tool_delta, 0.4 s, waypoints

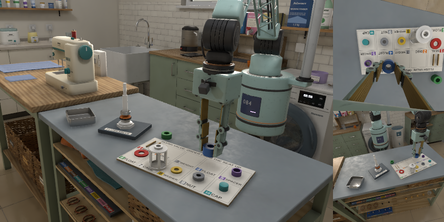R 150 399 814, 0 100 2, -70 -2 71, 43. Camera 477, 1 33 94, 100 -3 0

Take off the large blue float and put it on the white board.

R500486540502501500494
